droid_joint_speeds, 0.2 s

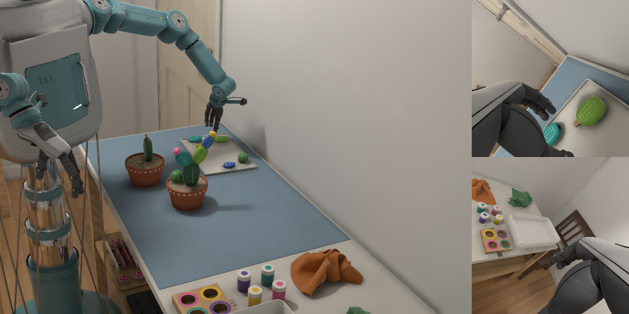R joints 33 51 -14 120 46 -93 31, 464 -326 360, 0 0 -100, 100 0 0, 96, tips 15 -12 123, 21 106 124, 4 106 125. L joints 54 72 -105 62 80 -70 138, 205 656 82, -8 -11 -99, 78 -63 1, 60, tips 15 -10 124, 24 -84 126, 7 -84 125. Torso joints 464. Base. Camera 1351 -1068 976, -46 77 -44, 85 53 3

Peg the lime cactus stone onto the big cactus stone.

[0.00, 0.00, 0.00, 0.00, 0.00, 0.00, 0.00, 0.00, 0.000, 0.000, 0.000, 0.000, 0.000, 0.000, 0.000, 0.000, 0.000, -0.16, 0.03, -0.08, 0.08, -0.56, 0.50, 0.71, 0.38, 0.000, 0.000, 0.000, 0.000, 0.000, 0.000, 0.000, 0.000, 0.000, 0.000, 0.000, 0.000, 0.00]
